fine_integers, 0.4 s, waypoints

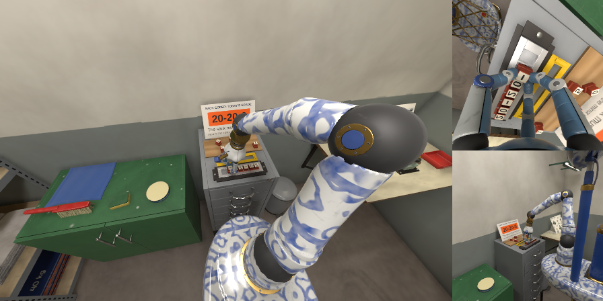R 424 42 50, 10 13 -99, 99 -4 10, 14, tips 0 -27 148, 8 5 148, -7 6 147. Base. Head -10 48. Camera 18 137 605, 66 -12 -74, -18 -98 0
42352,4239,4959,-22360,-21572,-2595,1434,0,-2654,14826,807,545,14775,-718,581,14722,0,0,0,-1799,8300

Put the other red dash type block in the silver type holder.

42261,4189,4661,-22492,-21700,-1562,0,0,-1459,14432,571,-94,14525,-336,-256,14358,-1,2,0,-1804,8295
